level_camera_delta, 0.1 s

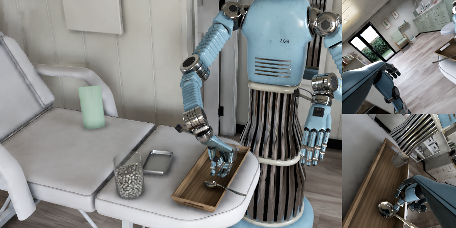R 128 946 1356, -18 87 -47, 75 43 50, 24, tips 17 69 126, 26 110 128, 7 110 127, -9 63 71, -21 61 63. L 428 819 1281, 0 100 0, 39 0 92, 108, tips 16 -23 126, 25 -155 127, 7 -155 127, -11 -156 122, -28 -156 103. Camera 1002, -2 46 89, 100 4 0

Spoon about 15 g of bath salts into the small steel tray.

R504474496498500502496t499502502i500498499m500499500r500500500l501500499 L500500500500500500500
